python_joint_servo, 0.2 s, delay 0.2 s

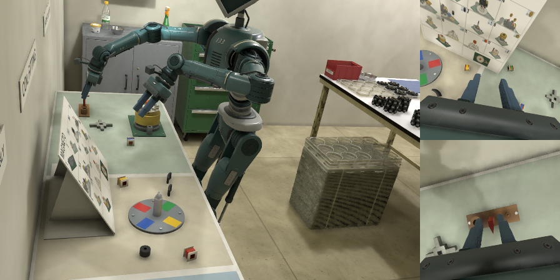R joints 86 22 -106 58 -97 58 40, 662 -177 929, 34 0 -94, 1 -100 0, 30. L joints 98 81 -95 123 -120 71 62, 478 370 1087, 60 13 -79, 25 -97 2, 40. Torso joints 458. Base. Camera 665 1734 1649, -29 -86 -42, -96 25 14
right.servo_j([1.507, 0.382, -1.854, 1.006, -1.689, 1.004, 0.707])
right.gripper.move(0.030)
left.servo_j([1.708, 1.407, -1.655, 2.155, -2.086, 1.243, 1.090])
left.gripper.move(0.040)
torso.move(0.458)
base.move(0.000, 0.000, 0.000)

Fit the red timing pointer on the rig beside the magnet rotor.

right.servo_j([1.508, 0.383, -1.854, 1.007, -1.690, 1.005, 0.708])
right.gripper.move(0.002)
